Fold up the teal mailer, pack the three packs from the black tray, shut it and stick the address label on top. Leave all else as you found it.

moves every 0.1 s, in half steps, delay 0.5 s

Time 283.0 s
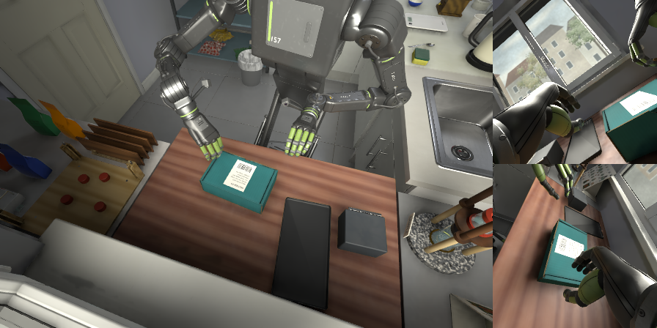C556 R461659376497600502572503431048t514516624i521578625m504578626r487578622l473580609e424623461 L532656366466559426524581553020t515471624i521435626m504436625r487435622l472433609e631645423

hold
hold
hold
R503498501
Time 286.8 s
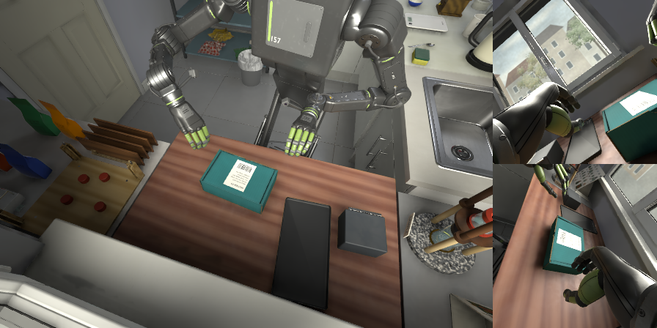C556 R455657383500600500570500428047t514516624i522578625m504578625r487578622l473580609e421620471 L532656366466559426524581553020t515471624i521435626m504436625r487435622l472433609e631645423

hold
hold
hold
hold
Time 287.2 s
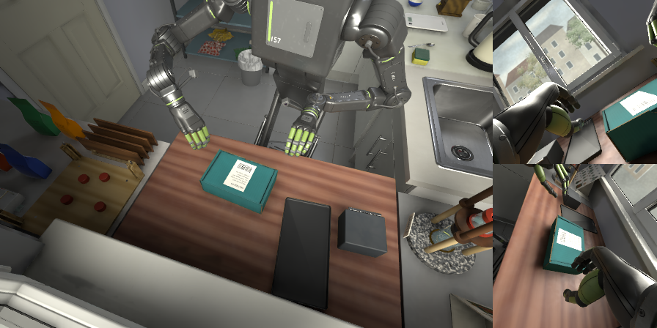C556 R455658383500600500570500428047t514516624i522578625m504578625r487578622l473580609e421620471 L532656366466559426524581553020t515471624i521435626m504436625r487435622l472433609e631645423

hold
hold
hold
hold
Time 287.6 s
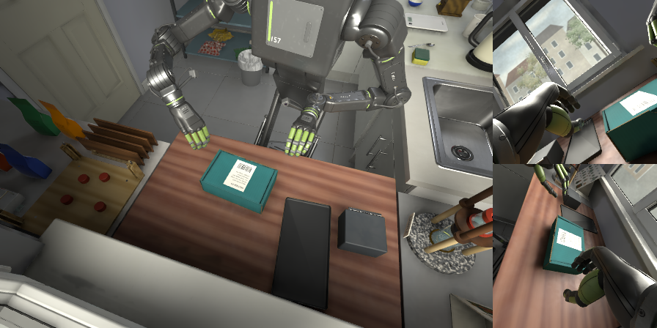C556 R455658383500600500570500428047t514516624i522578625m504578625r487578622l473580609e421620471 L532656366466559426524581553020t515471624i521435626m504436625r487435622l472433609e631645423

done
